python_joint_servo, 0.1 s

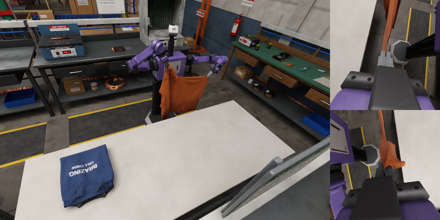R joints 122 56 107 90 7 -139 20, 413 -213 1298, 0 48 -88, 100 0 0, 7. L joints 79 85 124 113 98 105 94, 413 267 1116, 3 -65 -76, -100 -3 -1, 3. Torso joints 729. Base. Camera 1482 -788 1909, -65 36 -67, 43 90 7
right.servo_j([2.128, 0.971, 1.862, 1.570, 0.130, -2.432, 0.348])
right.gripper.move(0.007)
left.servo_j([1.375, 1.475, 2.160, 1.981, 1.718, 1.838, 1.644])
left.gripper.move(0.003)
torso.move(0.729)
base.move(0.000, 0.000, 0.000)

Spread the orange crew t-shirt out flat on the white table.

right.servo_j([2.058, 1.076, 1.877, 1.645, 0.093, -2.408, 0.273])
right.gripper.move(0.008)
left.servo_j([1.557, 1.351, 2.150, 1.904, 1.479, 2.136, 1.613])
left.gripper.move(0.001)
base.move(0.000, 0.000, -0.001)
